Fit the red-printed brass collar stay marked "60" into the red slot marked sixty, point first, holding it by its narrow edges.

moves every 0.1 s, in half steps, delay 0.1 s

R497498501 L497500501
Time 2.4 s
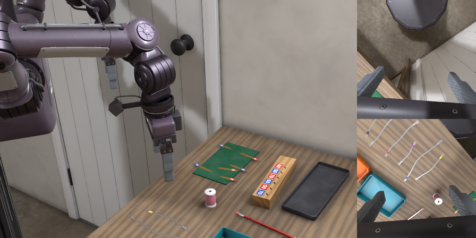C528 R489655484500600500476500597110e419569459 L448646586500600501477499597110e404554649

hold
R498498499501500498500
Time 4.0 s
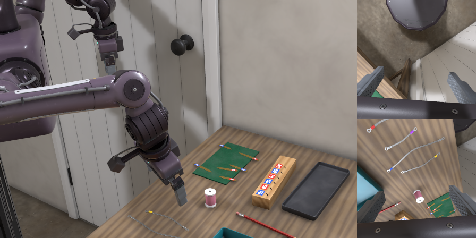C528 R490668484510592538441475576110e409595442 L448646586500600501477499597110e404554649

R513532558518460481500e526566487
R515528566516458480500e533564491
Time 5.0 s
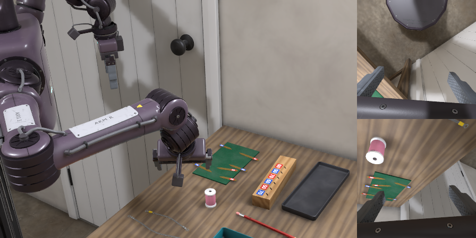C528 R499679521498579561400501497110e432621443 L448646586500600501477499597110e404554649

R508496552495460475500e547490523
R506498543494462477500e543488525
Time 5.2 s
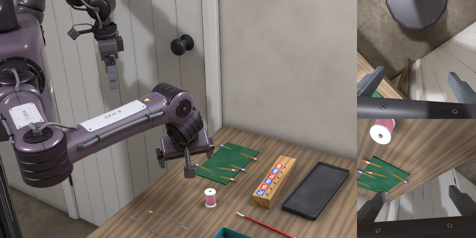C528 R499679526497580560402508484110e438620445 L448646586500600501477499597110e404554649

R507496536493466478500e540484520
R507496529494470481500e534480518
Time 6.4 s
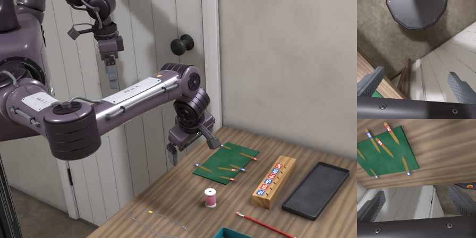C528 R503678537495587549424528441110e450612453 L448646586500600501477499597110e404554649

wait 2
R498496503
hold
R496496502498498499500
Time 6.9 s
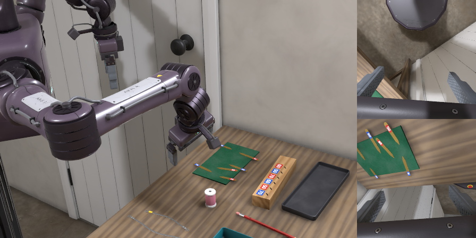C528 R503678537495587549424528441110e450612453 L448646586500600501477499597110e404554649

R496498502
hold
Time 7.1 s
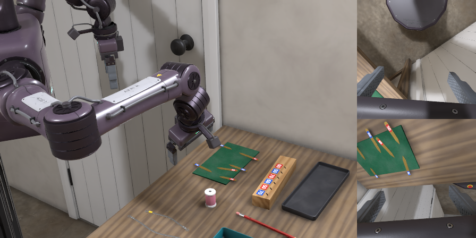C528 R503678537495587549425528441110e451612453 L448646586500600501477499597110e404554649

R499500502500500500460
R507502505498494503460
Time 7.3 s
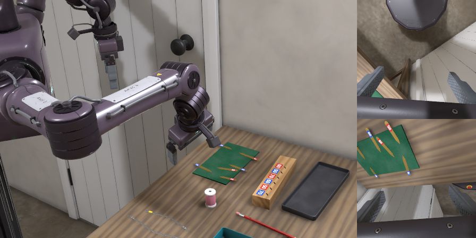C528 R503678537495587549425528441110e451612454 L448646586500600501477499597110e404554649

R518506510492482504460
R534516521485470507500
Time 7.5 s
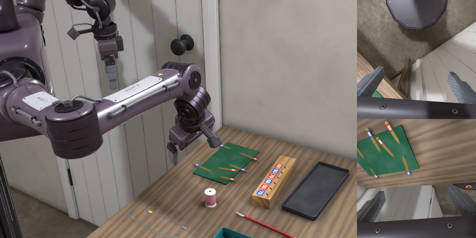C528 R503678537494587548425528440110e452612455 L448646586500600501477499597110e404554649

R548526529480460511460e595454622
R554532530476454510460e592450651
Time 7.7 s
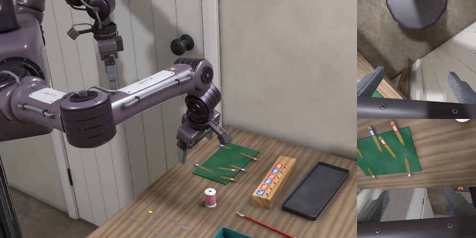C528 R507680539486589542432522430087e460609463 L448646586500600501477499597110e404554649

R557534527477456506460e577468670
R549540524481462504460e554488664
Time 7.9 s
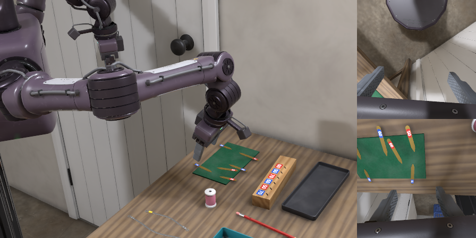C528 R512683542477591534441515420066e470603479 L449646586500600501477499597110e404554649

R540542520484470501472e533504645
R527540514488480499500e519518606
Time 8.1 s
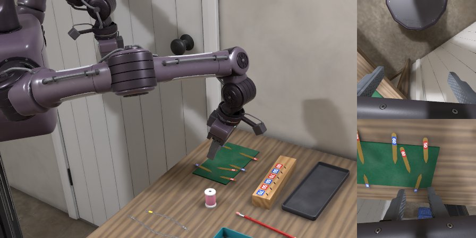C528 R520688546469593520458505409030e476602497 L448646587500600501477499597110e404554649

R514534507e510526556
R503524502498498499500e505520525
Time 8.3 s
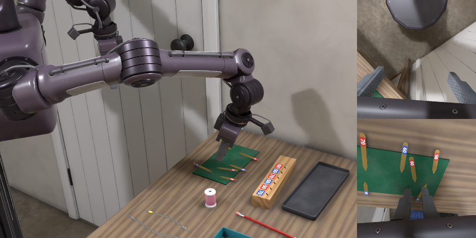C528 R523693547467594513466501406016e478603509 L448646586500600501477499597110e404554649

R498510499
hold
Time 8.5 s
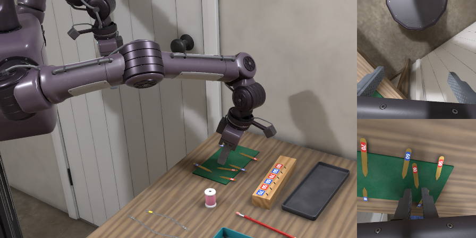C528 R524696548467594512467500406016e479605511 L448646586500600501477499597110e404554649

hold
R497500501
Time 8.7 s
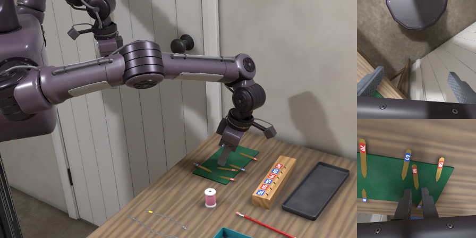C528 R524696548467594512467500406016e479605511 L448646586500600501477499597110e404554649

hold
R497504501
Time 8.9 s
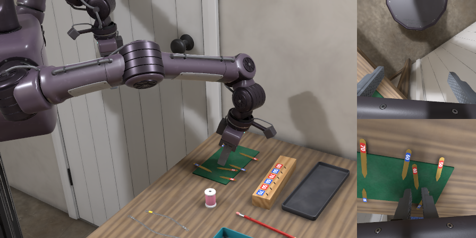C528 R524696548468594512467500406016e479605511 L448646586500600501477499597110e404554649

R498508499
R498514499
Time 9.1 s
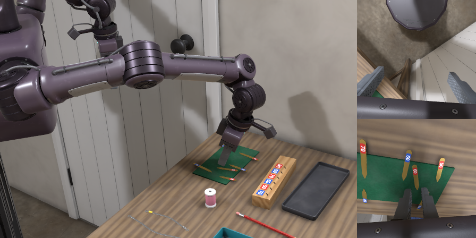C528 R524696548468594512467500406016e479605511 L448646586500600501477499597110e404554649

R498516499
R498516499
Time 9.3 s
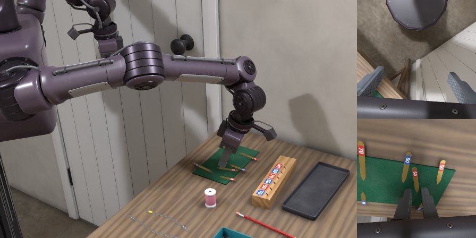C528 R524698547468594512467500406016e479606512 L448646586500600500477499597110e404554649

R498512499
R497508501
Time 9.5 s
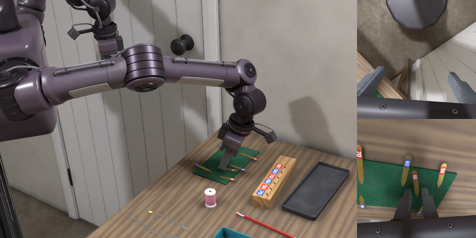C528 R525700547468594512466500406016e479608512 L448646586500600501477499597110e404554649

R497504501
R497502501498500499484
